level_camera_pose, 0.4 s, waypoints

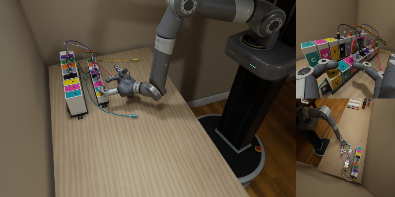R -225 725 846, -93 15 34, 35 8 93, 37, tips 0 -32 157, 30 124 157, 0 29 160, -30 123 159. Base. Camera 813, 0 70 71, 100 0 0
R444681462407515534535508593037t500500500i500500500m500500500r500500500 B500500500

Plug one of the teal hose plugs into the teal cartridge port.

R454673449417553514531526591037t500500501i500501499r500503497
